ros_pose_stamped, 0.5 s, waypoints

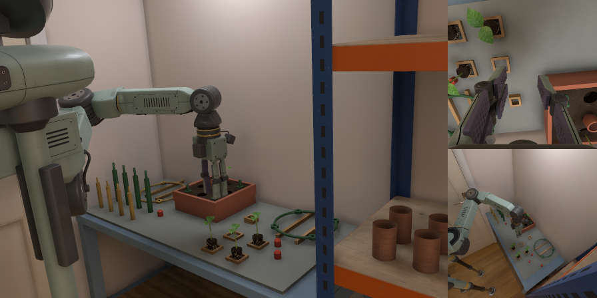R 612 -138 145, 1 0 -100, 33 95 1, 42. Base. Camera -314 -734 543, 83 50 -25, 50 -87 -7
pose: {position: {x: 0.6123, y: -0.1380, z: 0.1448}, orientation: {x: 0.166, y: 0.986, z: 0.003, w: 0.004}}
gripper: {position: 0.0420}
base: {forward: 0.0000, left: 0.0000, turn_left: 0.000}

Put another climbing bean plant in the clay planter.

pose: {position: {x: 0.5266, y: -0.1734, z: 0.1190}, orientation: {x: -0.113, y: 0.994, z: -0.002, w: 0.000}}
base: {forward: -0.0001, left: 0.0000, turn_left: 0.000}
